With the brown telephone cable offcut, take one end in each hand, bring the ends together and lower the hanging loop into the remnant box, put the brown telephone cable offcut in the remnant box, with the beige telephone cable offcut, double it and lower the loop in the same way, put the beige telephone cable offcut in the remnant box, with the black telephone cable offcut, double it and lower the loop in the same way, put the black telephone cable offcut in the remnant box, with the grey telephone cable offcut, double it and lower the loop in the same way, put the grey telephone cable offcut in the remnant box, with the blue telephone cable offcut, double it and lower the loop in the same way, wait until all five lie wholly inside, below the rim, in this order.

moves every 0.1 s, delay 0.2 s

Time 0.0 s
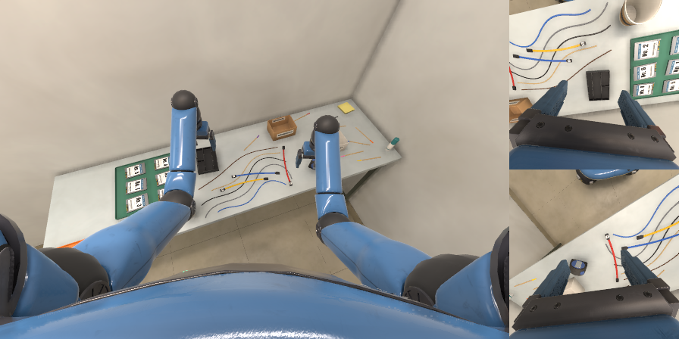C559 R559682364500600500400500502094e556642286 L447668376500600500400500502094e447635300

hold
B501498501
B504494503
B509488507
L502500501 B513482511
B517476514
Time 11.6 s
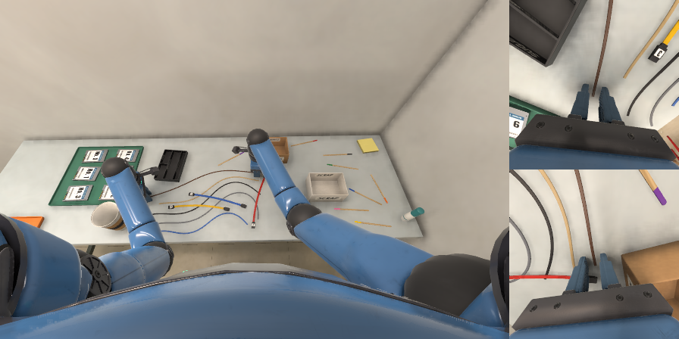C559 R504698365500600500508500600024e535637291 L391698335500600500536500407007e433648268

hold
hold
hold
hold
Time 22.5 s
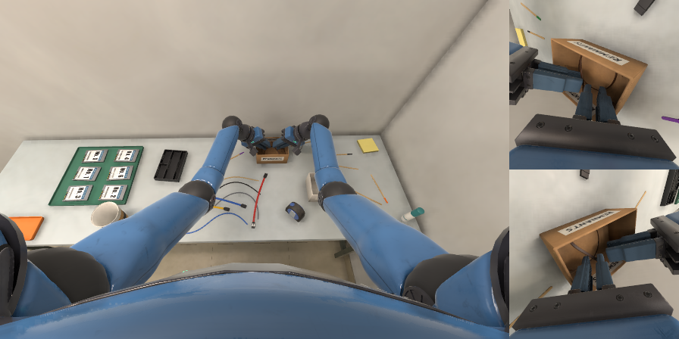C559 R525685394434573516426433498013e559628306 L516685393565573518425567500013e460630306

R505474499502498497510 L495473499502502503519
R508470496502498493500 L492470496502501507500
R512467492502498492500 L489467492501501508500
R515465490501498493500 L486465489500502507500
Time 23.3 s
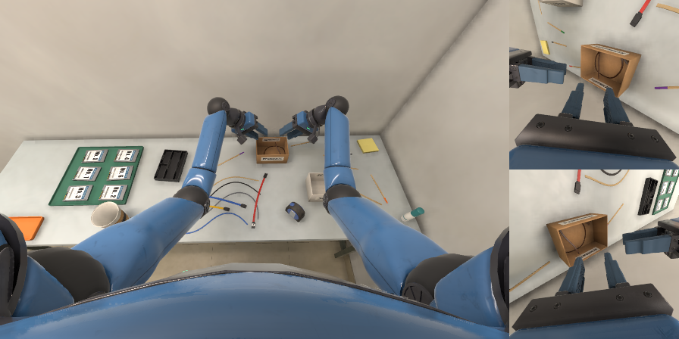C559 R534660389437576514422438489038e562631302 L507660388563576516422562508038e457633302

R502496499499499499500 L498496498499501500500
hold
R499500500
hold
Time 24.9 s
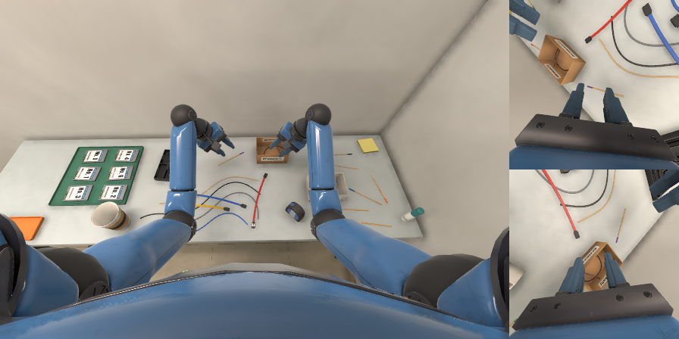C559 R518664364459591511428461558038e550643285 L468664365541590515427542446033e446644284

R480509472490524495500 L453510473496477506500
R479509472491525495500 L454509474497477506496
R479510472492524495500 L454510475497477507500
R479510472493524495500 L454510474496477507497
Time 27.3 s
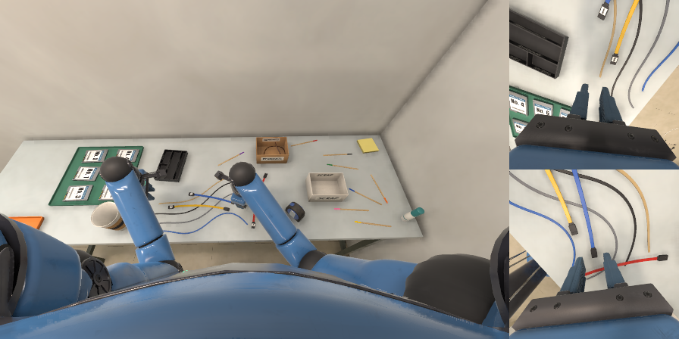C559 R489689325497600503530498595035e540649263 L403678329493599512514513402023e442651257

R500518499
R500510499
R500504500500499500500
hold
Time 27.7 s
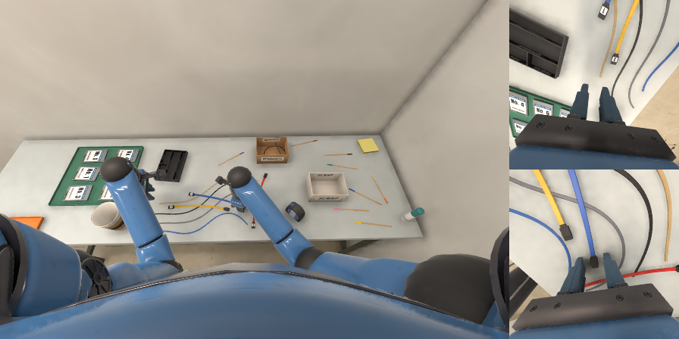C559 R489698325500600500531500595035e540649264 L403678329493599512514513402023e442651257

hold
R500499500500501500465
hold
R500500500500500500500
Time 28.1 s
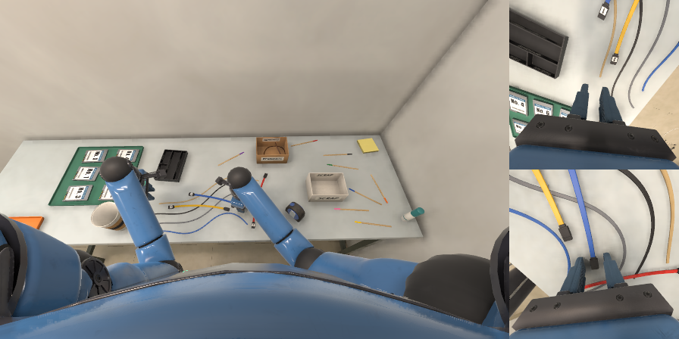C559 R489698325500600500531500595035e540649264 L403678329493599512514513402023e442651257

hold
hold
hold
hold
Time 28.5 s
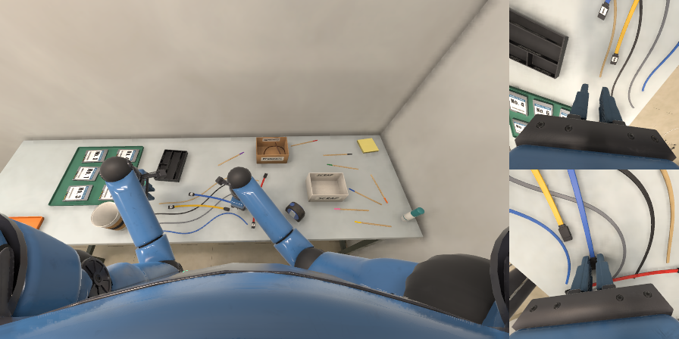C559 R489698325500600500531500595014e539649264 L403678329493599512514513402023e442651257

hold
R500491501500499500500
R499482504500497501500
R498473513501494501500
R497468521502489501500
R495470530502484501500
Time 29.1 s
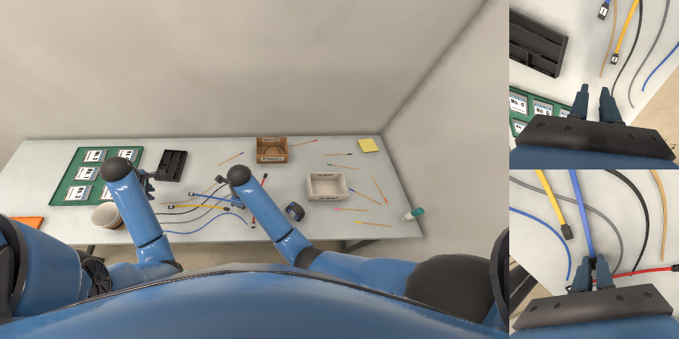C559 R489693327499600500528500596014e538648266 L403678329493599512514513402023e442651257

R495477536501481500500
R495487541500478499500
R495497544499476498500
R494507544499476499500
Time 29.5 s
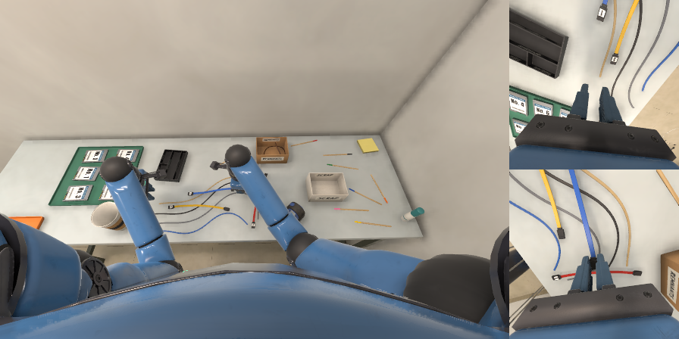C559 R487681344498600502498498600014e532642279 L403678329493599512514513402023e442651257

R492514543499477500500
R491521540500478500500
R491525536501480500500
R491527528501484500500
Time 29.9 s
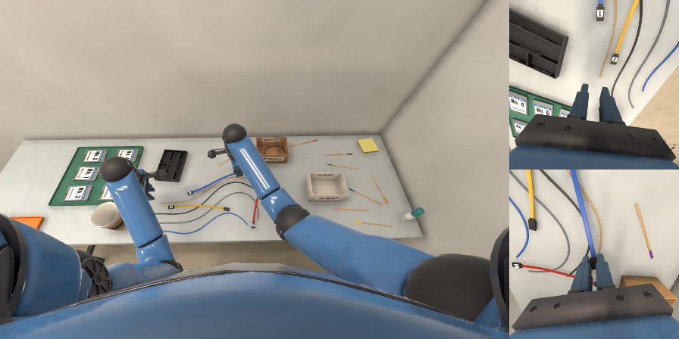C559 R484685360500600499467501594014e525631295 L403678329493599512514513402023e442651257

R493525520501489501500
R496517511501494501500
R499509503501498500517
R500504500501500500500
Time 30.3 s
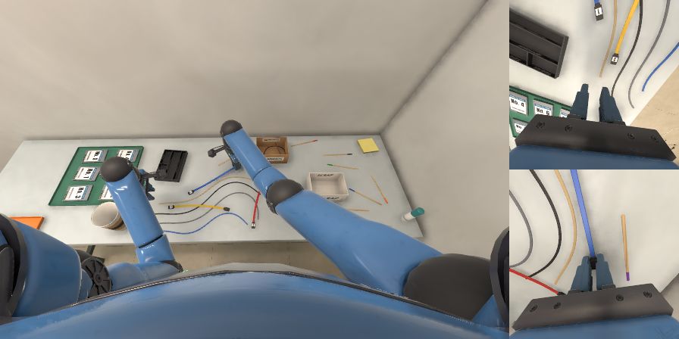C559 R481696371500600499447501585014e520620305 L403678329493599512514513402023e442651257

hold
hold
hold
hold
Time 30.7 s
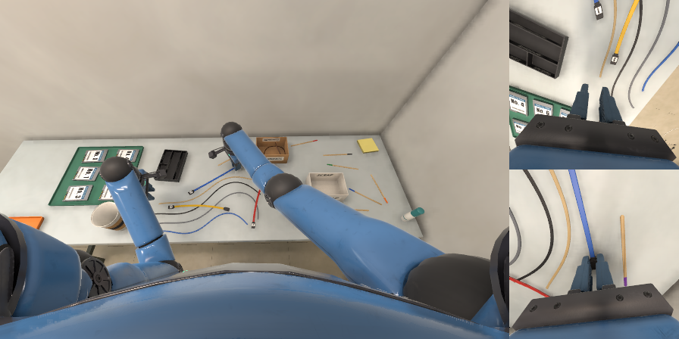C559 R481698372500600500447500585016e520620305 L403678329493599512514513402023e442651257

R500499499
R500495499 L500499500501500501500
R500489499 L500499500502500501500
R503480498500502500500
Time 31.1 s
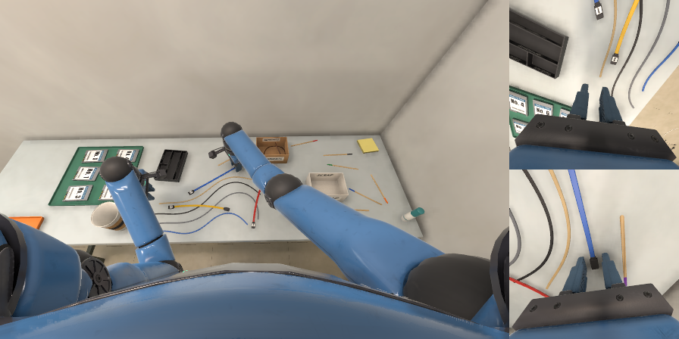C559 R481697372500600500447500585031e520620304 L403678329493599513514514402023e442651257

R507472496500506500500
R513468492500511500500
R519470486500516500500
R524478482499521500500 L500500500499500499500
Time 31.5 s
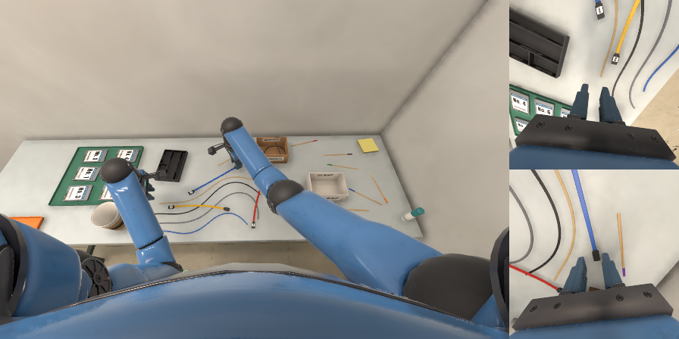C559 R483687371499600500452499588031e524626300 L403678330492599514514515402023e442651256

R527487480499525500496
R529495479500526500500
R529500479500526500494
R526500481501523501500
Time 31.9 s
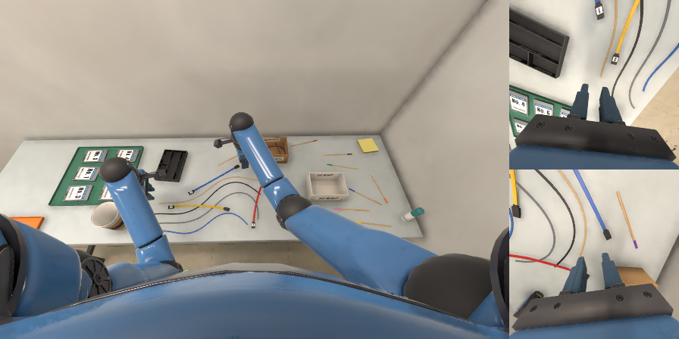C559 R493679363499600501483499599031e531636291 L403678330493599513514514402023e442651257

R522499484502520501500 L500499499499500500500
R516498489502514501500
R510498494501508500500 L500500500
R504499497500504500500
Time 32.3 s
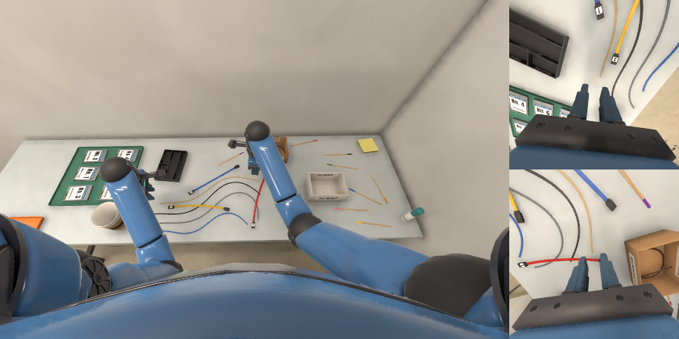C559 R504679355498600504516497599025e538642283 L403678330493599512514513402023e441651258

hold
hold
R499509500 L501509499499500499500
R498520500499499499500 L503520498498500498500
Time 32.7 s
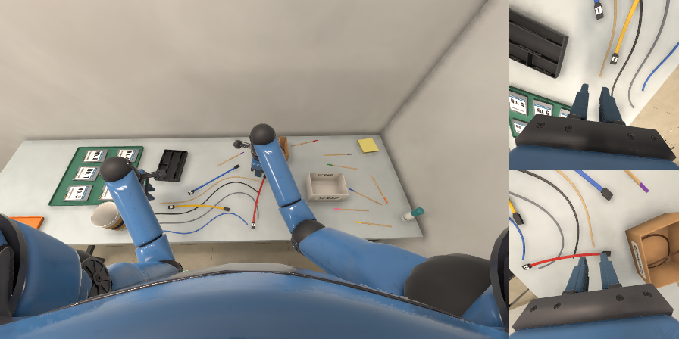C559 R506678354497600504522496598025e539643282 L403678329493599512514513402023e442651257

R497531501498498498500 L504530498495500497500
R496537502497498498500 L504536498492500496500
R497533502 L503532499493500496500
R498523501499500500500 L502524499496500497500
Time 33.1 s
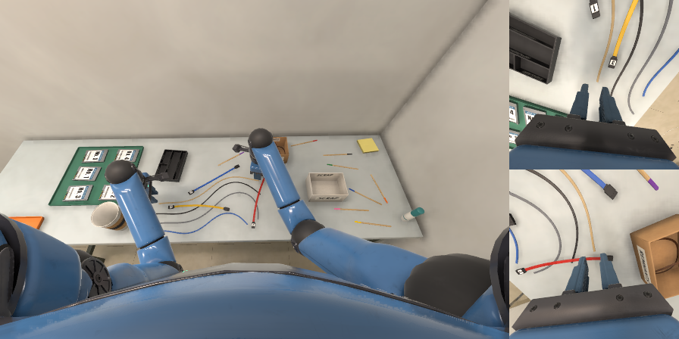C559 R504689355500600502520498598025e538642282 L404688329497600506514506401023e442651258

R500514500 L501514499
R500507499 L500507499
R500503499
hold
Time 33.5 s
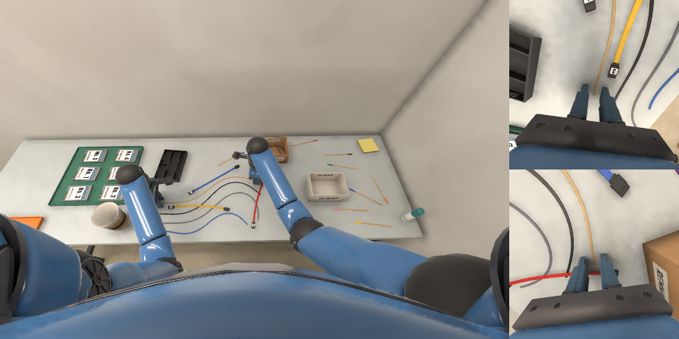C559 R504698355500600500520500598025e538642282 L405698328501600500515500401023e441651258

hold
R500501499499499500476 L500500500500500500477
hold
R500501499500500500500
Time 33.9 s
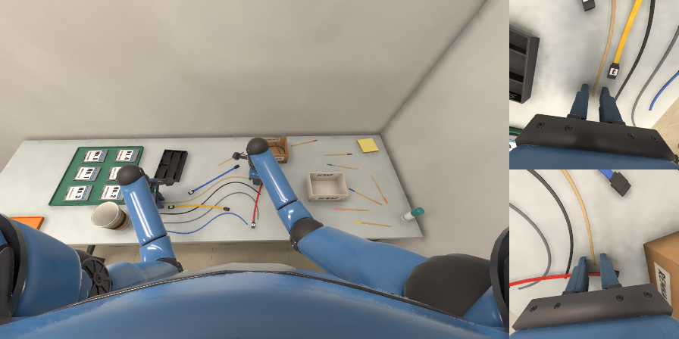C559 R504698355500600500519500598025e537642283 L405698328501600501515500401023e441651258

hold
R500501499
hold
hold
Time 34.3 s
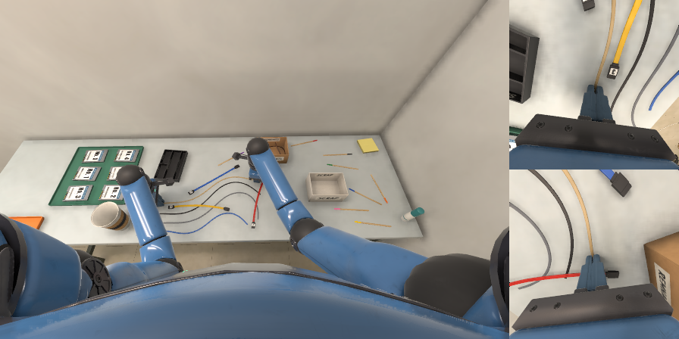C559 R504698355500600500519500598000e538642282 L405698328501600501515500401000e441651258

hold
R499495500501498500500 L501494501500502500500
R498487499502495501500 L503486502502505500500
R495472499504490503500 L505472502506510499500
R493460499506484504500 L509460502509515499500
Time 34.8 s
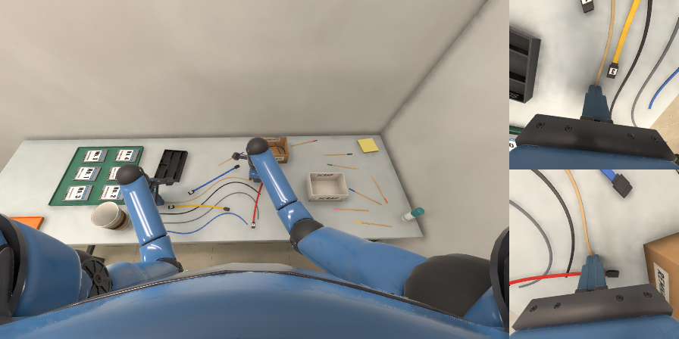C559 R503694354499600502513498599000e538643281 L406694329501600503509503400000e442651258

R493453500508481504500 L515453506513518500500
R496451503509479504500 L522452511516520501500
R500455508509479504500 L530456517516520501500
R504460514510479504500 L537461523515520500500
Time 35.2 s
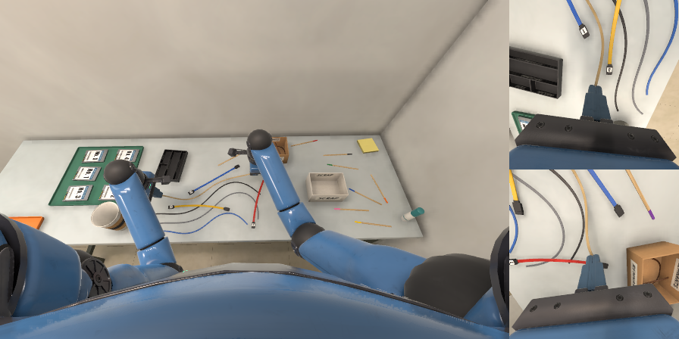C559 R501676355491599512488487598000e539644280 L412676332503598520485521403000e443652255

R507464517511479503500 L541464527513520500500
R509466518511480502500 L543466529512520500500
R510467518511481501500 L544467529511520499500
R509467518512481501500 L544467528511519499500
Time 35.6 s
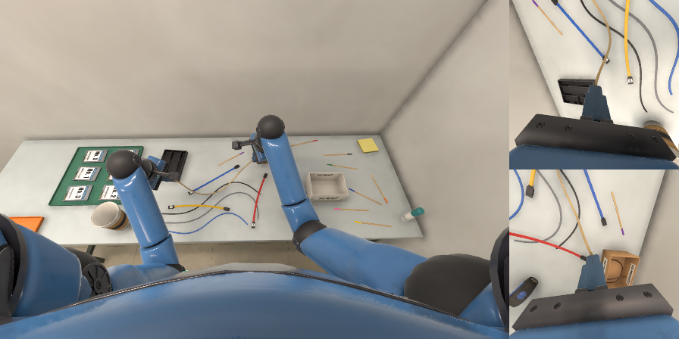C559 R504658363480595525456469584000e540642283 L432658344513591539454540421000e443651258

R509467517512481500500 L543466528511518500500
R509467517512481499500 L544467528510519501500
R509468518513481499500 L544468529509519501500
R509470519513482499500 L545470529509518501500
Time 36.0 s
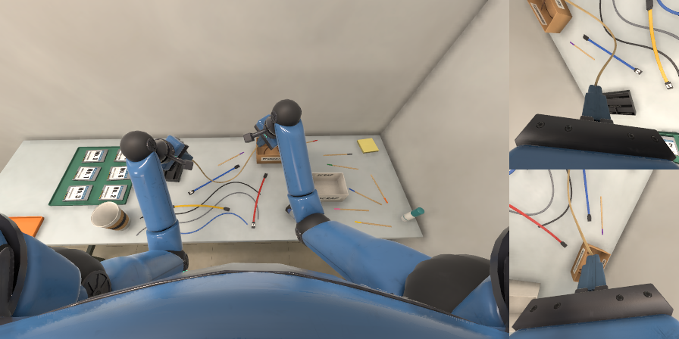C559 R508645369472590534437457564000e542640288 L449645355523585547436549441000e444649269

R510474519513482498500 L546474530508518502500
R511480520514482497500 L547480531506518502500
R513487521515483497500 L549486532508518503500
R514492522515484497500 L550491533510517504500
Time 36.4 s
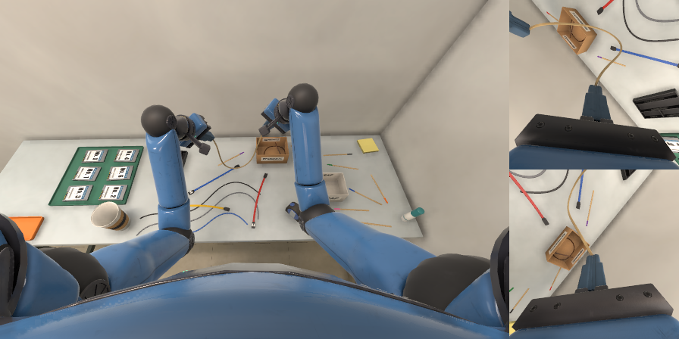C559 R512633378464583543421449534000e545637294 L469634368534581548422552467000e448644285

R514493522516484497500 L550494533513516504500
R514494522517484496500 L551495533516516504500
R514494522517485495500 L551495533517515504500
R513494522517486495500 L549494533517514505500
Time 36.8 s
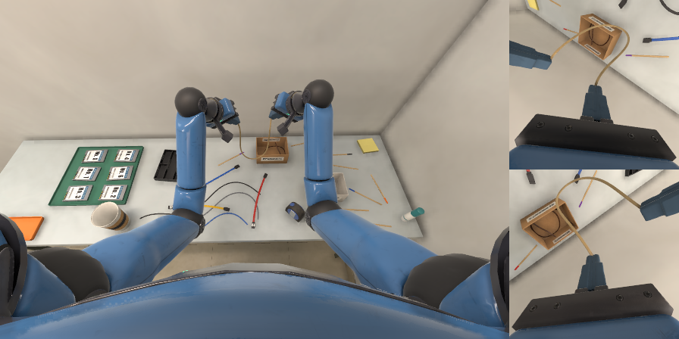C559 R519630389456572553413450496000e550637295 L495630384543573554413549502000e456639292

R512495520516487495500 L544495530515512505500
R511496517514489496500 L538496526514510504500
R508496511510493497500 L527498518510507503500
R504497506506496498500 L515499511506504502500
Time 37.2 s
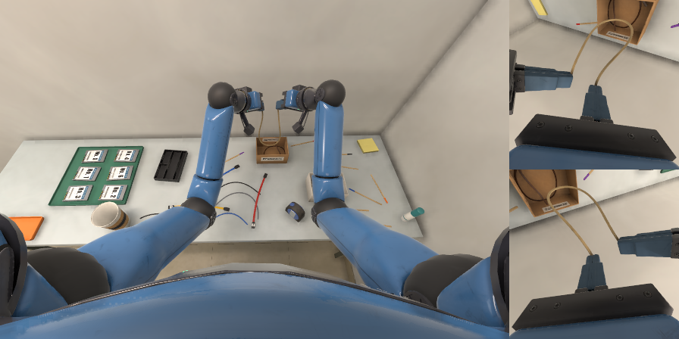C559 R524628397451564559413459472000e554636296 L512628396548564560412541525000e463635297

R501499502 L506499505
hold
R499500500500500500500
R500500500
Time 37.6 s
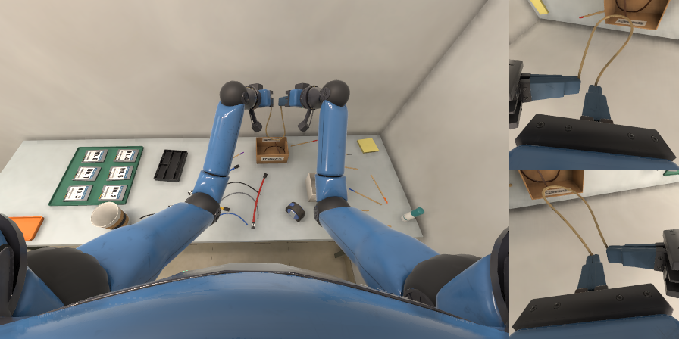C559 R525628399450562560414462467000e555636297 L516628399549562561413538531000e465634298

hold
L500500500501500500500
hold
hold
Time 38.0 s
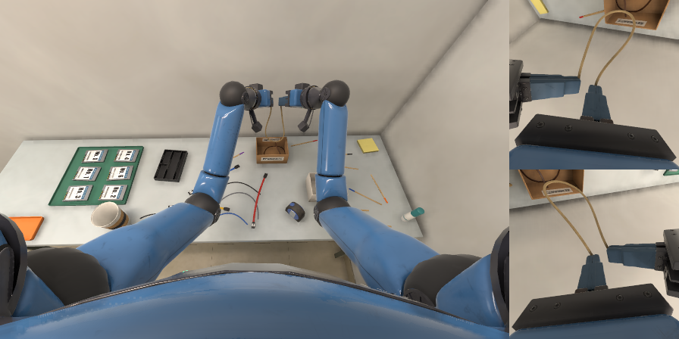C559 R525628399449562560414462467000e555636297 L516628399549561562413538531000e465634298

hold
hold
hold
hold
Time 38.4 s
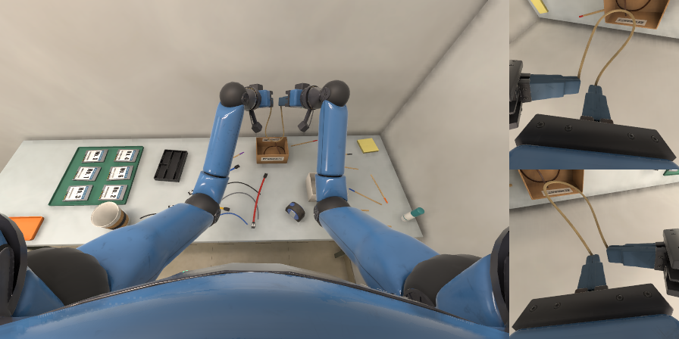C559 R525628399449562560414462467000e555636297 L516628399549561562413538531000e465634298

hold
hold
R499505501 L499505501
R498513503 L498512503
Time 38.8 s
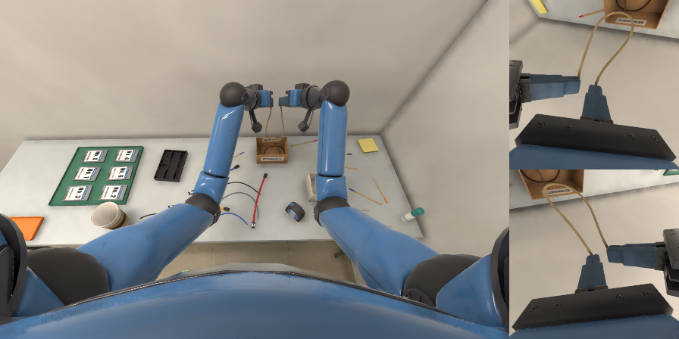C559 R525628399449562560414462467000e555636297 L516628399549561562413538531000e465634298

R497523506 L497522506
R497530510 L496529509500500499500
R498531514 L497531513
R499530516 L498530516
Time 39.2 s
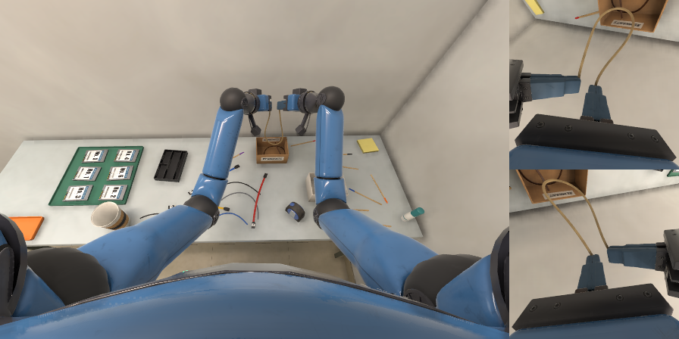C559 R524639402449562560414462467000e554637295 L515639402549561562413539531000e463636297

R499528513499499499500 L498528514499501501500
R499526506498498497500 L499526506497503502500
R499523492495494495500 L499523491495504504500
R498521479493490494500 L498521479493504506500
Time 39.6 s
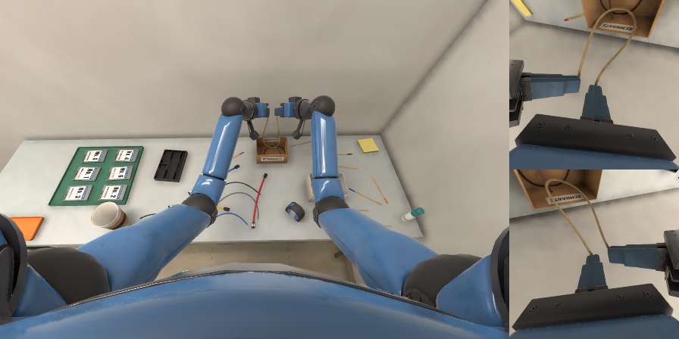C559 R523650407450564558414463466000e554636296 L514650407550563559413538532000e463635298

R498521478494489495500 L498521478494503506500
R498524485498490496500 L498524484498502505500
R500528499505493499500 L499528497505499503500
R500530509511495501500 L500530508510496501500
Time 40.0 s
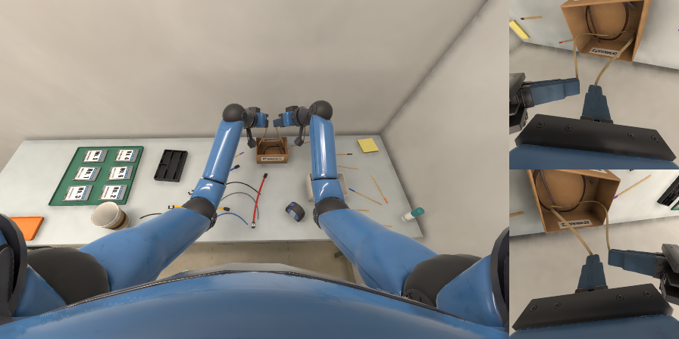C559 R522660399447572545417467455000e554637295 L513660399547571552412533534000e462637294

R501530509509498502500 L502530509510495500500
R503528504504501502500 L503528503
R505523491493505501500 L504523492493501498500
R506520480483508499500 L504521482482505497500
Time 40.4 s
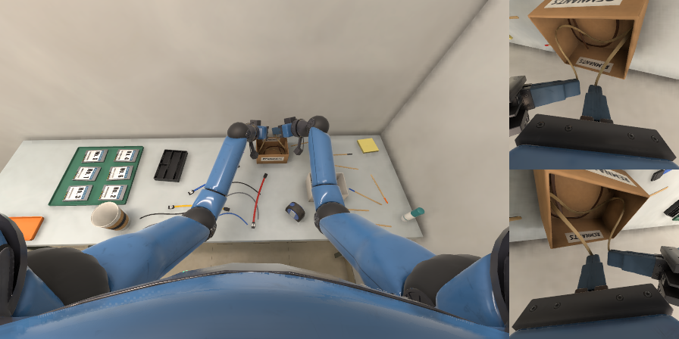C559 R523675401444566550419469450000e555639292 L514675401544566561410529533000e462640289

R504522480477507498500 L504522483477506498500
R503526487476505498500 L503525489476506499500
R502522494481502498500 L501522495481504499500
R501516498487500499500 L500516498487502500500
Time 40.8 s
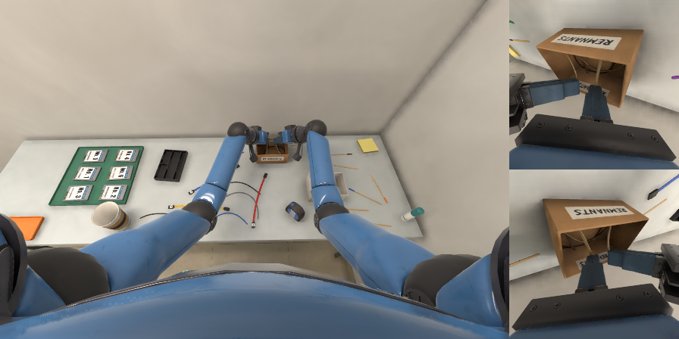C559 R525684395449579534415459468000e555637295 L516684395549579537413541529000e463635298

R500508499493499499500 L500508499493501501500
hold
R500498499500500500500
hold
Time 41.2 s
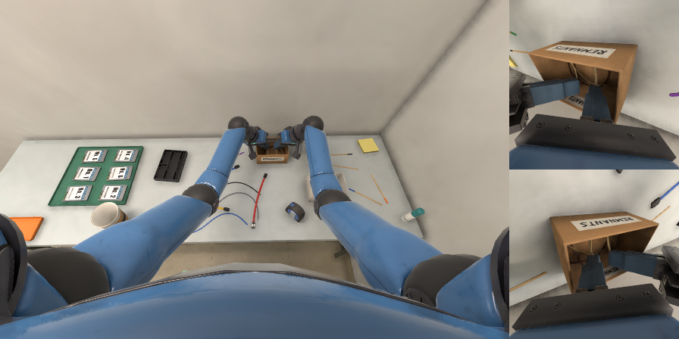C559 R525689394450583524414456473000e555633300 L516689394550583525414544525000e464630303

hold
hold
hold
R500500501
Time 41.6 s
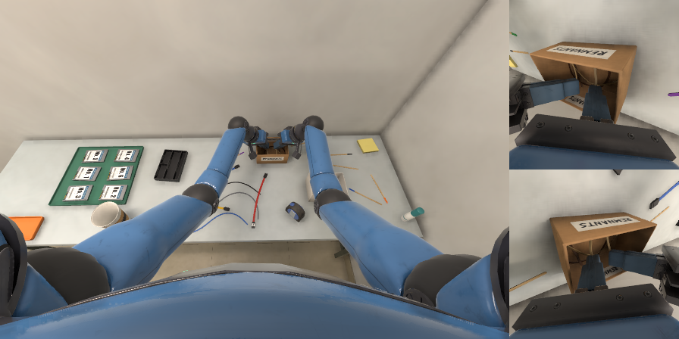C559 R525688394450583524414456473000e555633300 L516688394550583526414544525000e464630303

hold
hold
hold
R500500499500500500514 L500500500500500500514
